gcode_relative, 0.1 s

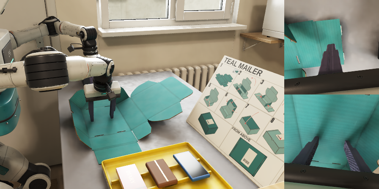R 453 -91 18, 0 37 -93, -100 -1 0, 70. L 456 151 56, 0 0 -100, -1 100 0, 0. Base. Camera 317 -999 500, 30 87 -39, 95 -32 0

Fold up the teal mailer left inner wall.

T1 G91 G1 X0.1 Y-0.1 Z-1.0
T2 G91 G1 X0.3 Y2.9 Z-1.3 A-1.6 B0.0 C0.0 S40.0
